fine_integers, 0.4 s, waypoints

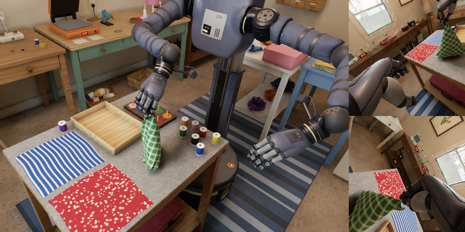R 634 140 1016, 31 -16 -94, 80 57 18, 0, tips 14 45 124, 26 49 125, 3 45 125, -12 47 122, -28 49 109. L 508 514 1001, 13 -34 -93, -89 37 -26, 63, tips 15 -8 124, 21 -85 126, 4 -85 125, -13 -85 122, -28 -88 109. Base. Camera 1101 669 1525, -61 -53 -59, -69 72 7
63379,13976,101615,13166,24539,164,0,1370,4491,12368,2569,4920,12534,338,4492,12458,-1244,4703,12183,-2752,4894,10931,50798,51360,100086,16258,-25375,5578,6252,1500,-787,12445,2123,-8532,12560,417,-8547,12527,-1258,-8549,12200,-2752,-8801,10945,0,0,0

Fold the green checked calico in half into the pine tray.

62122,14986,100015,13180,24553,167,10,1780,6582,11431,1995,3592,11927,451,4010,12181,-1244,4698,12183,-2755,4843,10926,50784,51346,100042,16259,-25376,5577,6252,1505,-796,12448,2118,-8572,12552,422,-8575,12551,-1263,-8567,12201,-2713,-8745,10948,4,0,6
